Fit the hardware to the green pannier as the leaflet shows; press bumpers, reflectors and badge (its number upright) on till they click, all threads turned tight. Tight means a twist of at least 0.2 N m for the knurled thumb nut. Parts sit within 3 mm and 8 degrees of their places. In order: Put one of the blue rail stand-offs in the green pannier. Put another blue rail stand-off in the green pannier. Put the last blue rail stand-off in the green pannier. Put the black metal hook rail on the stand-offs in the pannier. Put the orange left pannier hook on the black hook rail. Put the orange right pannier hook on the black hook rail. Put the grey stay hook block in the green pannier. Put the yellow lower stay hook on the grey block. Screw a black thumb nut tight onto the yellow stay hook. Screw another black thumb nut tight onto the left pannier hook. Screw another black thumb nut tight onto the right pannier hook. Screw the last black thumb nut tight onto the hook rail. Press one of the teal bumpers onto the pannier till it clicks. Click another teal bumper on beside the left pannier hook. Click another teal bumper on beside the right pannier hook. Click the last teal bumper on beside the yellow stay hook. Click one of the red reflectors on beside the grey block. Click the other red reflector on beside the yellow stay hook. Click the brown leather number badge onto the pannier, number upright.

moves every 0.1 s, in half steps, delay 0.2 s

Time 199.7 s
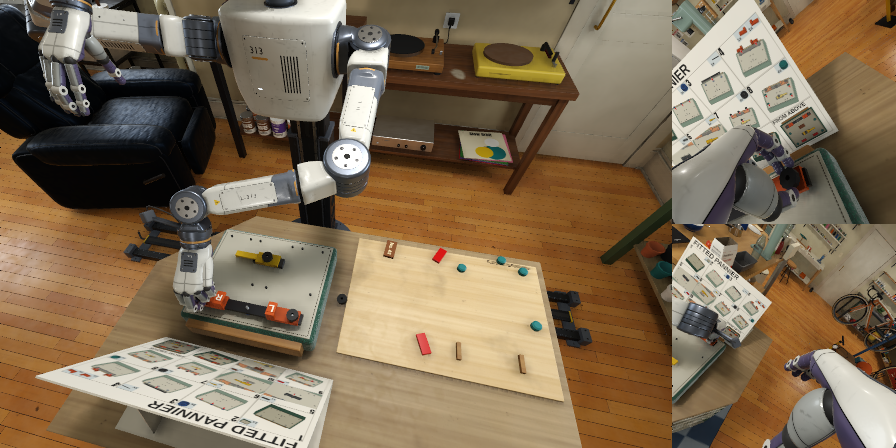C551 R383580399500600500479500402096t515488623i521606624m504606625r487607622l472604602e327571465 L421665332500600500510500600021t514470624i524434625m506434625r490460565l479461560e505610376

L501498498500534500500r500500497
L501500498500540500500r500500497l500500497
L501500498500540500500t501483494m500506498r500500497
L498498499500540500500t499480493i499511497m500506498r500500497l500499498
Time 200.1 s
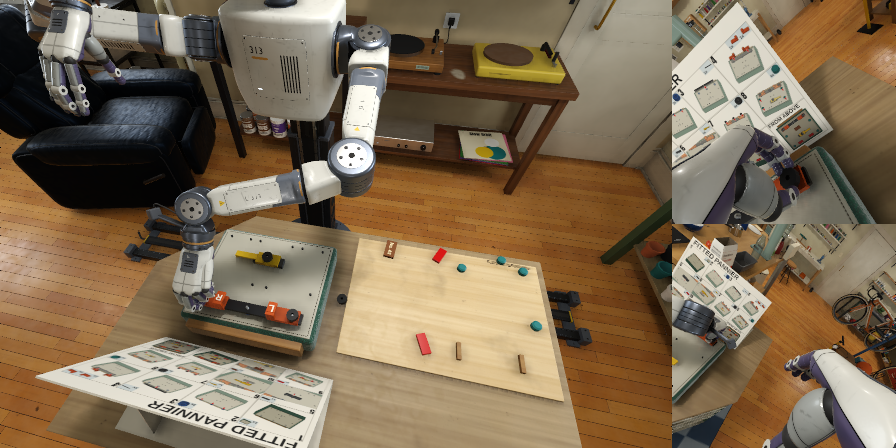C551 R383580399500600500479500402096t515488623i521606624m504606625r487607622l472604602e327571465 L421665332501600500526500596019t516470624i523435625m506436624r491460561l479461556e509609375

L498498499499532502500t498478492i499512497m500507498r500499498l500499498e522492495
L498498499499518502500t497476491i499513496m500508497
Lt496477491m500507497r499499499l500499499
Lt494478491m500506497r499499499l500499499
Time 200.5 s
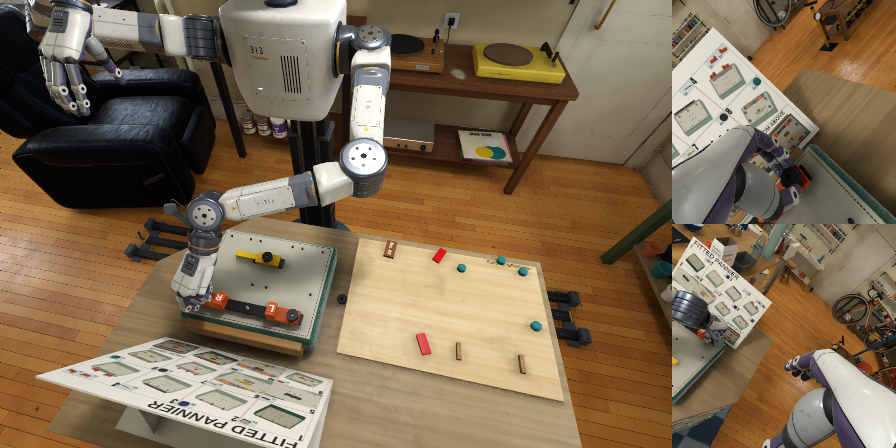C551 R383580399500600500479500402096t515488623i521606624m504606625r487607622l472604602e327571465 L421665331500600500548500588018t520469624i523435625m506438624r491460558l479460553e514608374

hold
L498500501500504500500t493480492i499511496r500499499l500499499
L496500501502518501500
L496498501502532501500t492480493i499511497m500505498r500498499
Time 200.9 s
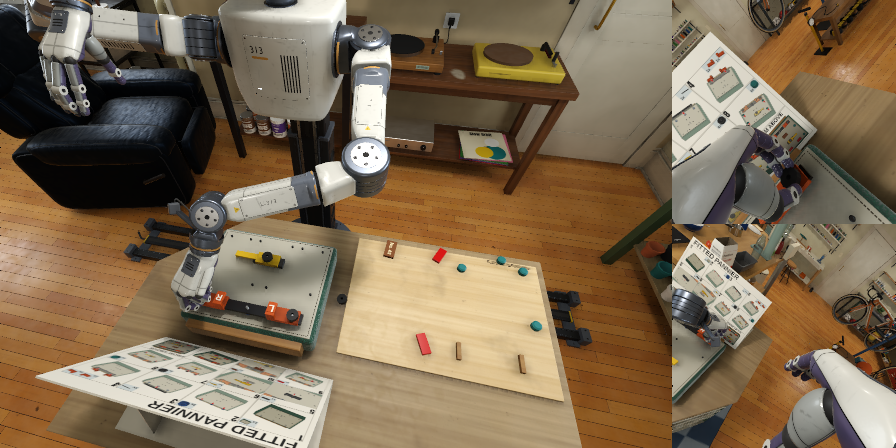C551 R383580399500600500479500402096t515488623i521606624m504606625r487607622l472604602e327571465 L421665331500600499550500587018t519469624i523435625m506438624r490458557l478459551e514608374

L496498501502540501500t492479492
L496498501499538502500t492478492i499512497m501506498
L496498501499526502500
L495498503t490478492m501505498
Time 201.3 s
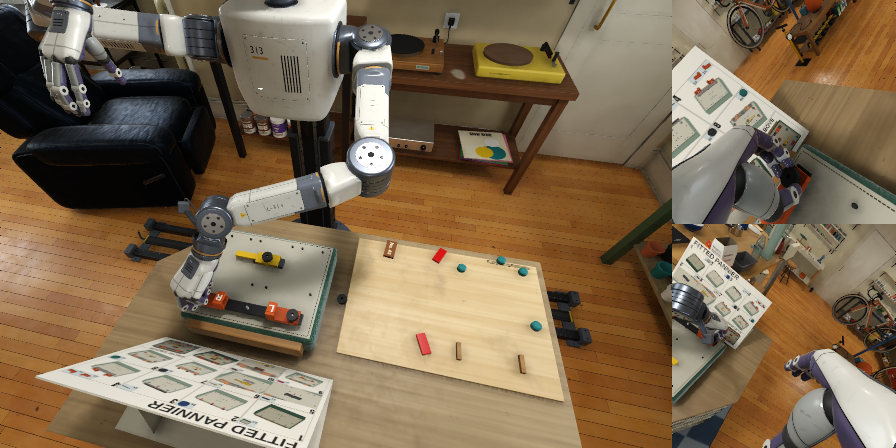C551 R383580398500600500479500402096t515488623i521606624m504606625r487607622l472604602e327571465 L421665331500600500565499576018t519469624i524434625m505438624r490457556l478458551e516608374

hold
Lt489480492i499511496m501504498
hold
L498500501500500500500t497482493
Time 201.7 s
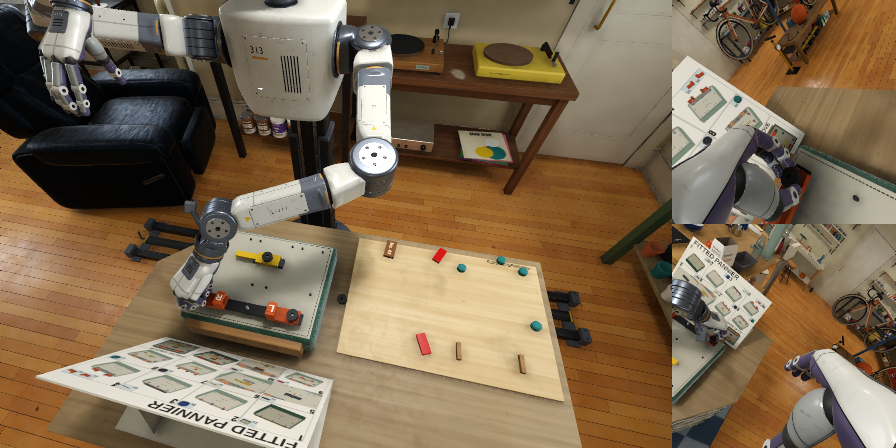C551 R383580398500600500479500402096t515488623i521606624m504606625r487607622l472604602e327571465 L421665331500600500571500571017t512468623i524434625m506438624r490457556l478458551e518608374

Lt503483495i498513497m500505499
Lt507486497i498513497m500504499
Lt507485496i498514496m500504499
Lt504491498i499509498m500503499
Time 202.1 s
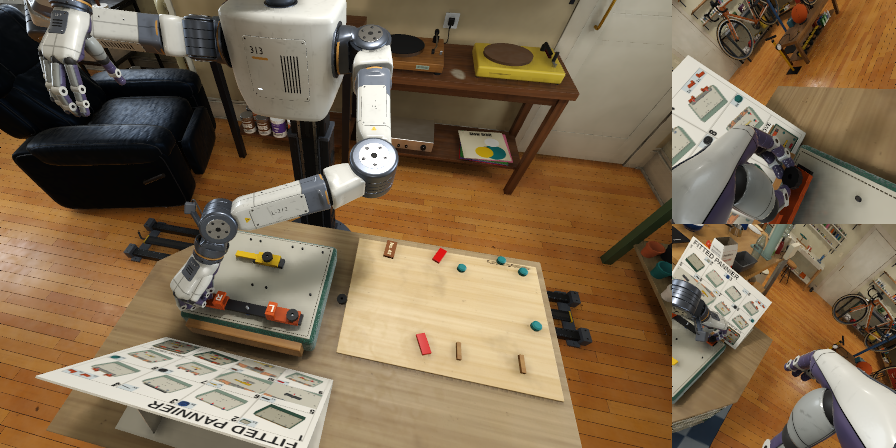C551 R383580398500600500479500402096t515488623i521606624m504606625r487607622l472604602e327571465 L422665331500600499571501571011t506464622i524435625m506440624r490457556l478458551e518608374

L494500507502502501500t500498499i499501499m500500499
L494500509t499501500i499498500m500498500
L494500509502502499500t499503500i500496500m500496500
L500490508t502507500i500494500m500492500r500501501l500501501
L513470505501498498500t507510501i500494500m500490501r500501502
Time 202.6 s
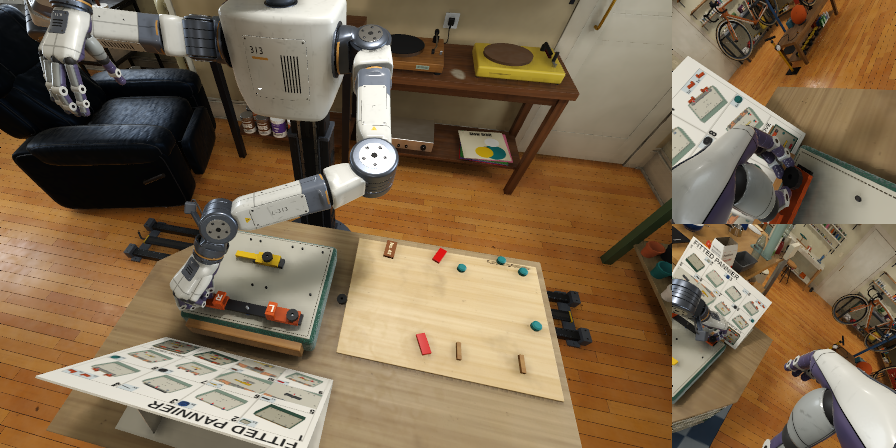C551 R383580398500600500479500402096t515488623i521606624m504606625r487607622l472604602e327571465 L421665331500600500571500570015t505466622i524433625m506439624r490457556l478458551e517608374

L538454504501492498500t507511502i500494500m500489501r500502506l501502505
L575456505499484496500t505508502r500501504l500500504
L603470510500478492500t503505501i499499500m500497500l500501503
L617486512500474492500i499500500r500500502l500500502e589482507
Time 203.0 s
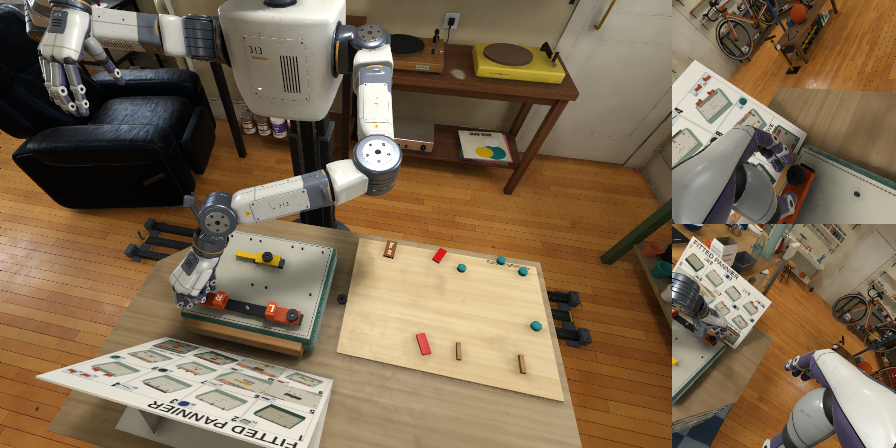C551 R382580399500600500479500402096t515488623i521606624m504606625r487607622l472604602e327571465 L426659332501600500569499572036t512477624i524426625m506426625r490459560l478460554e524604373

L617496512498472491500t502501500e588486513
L616500514499472489500r500500502l501500502e587484517
L616500514499472489500r500500502
L616502514499474489500r500500502l500500502
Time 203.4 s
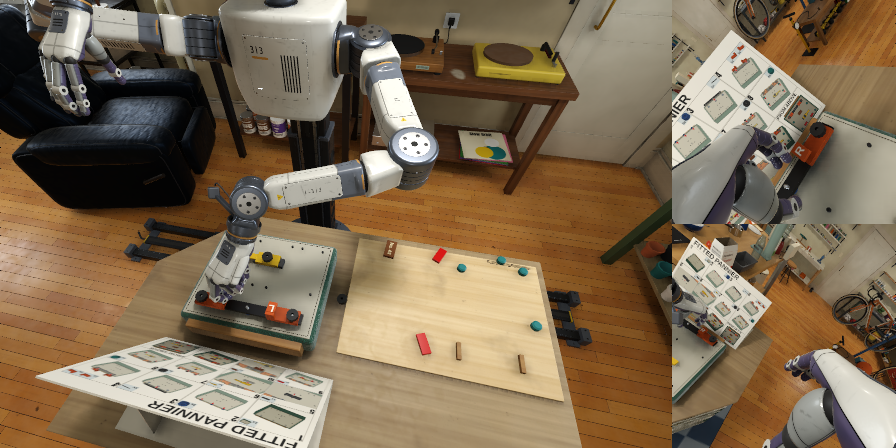C551 R383580399500600500479500402096t515488623i521606624m504606625r487607622l472604602e327571465 L448656334506600499555497583041t514481624i524425625m506425625r490459563l478460557e542601375

L618502515499474489500r500500502
L619502513496474491500
L616508514496472491500r500501501l501501501e577492539
L612520513496472491500e566494538
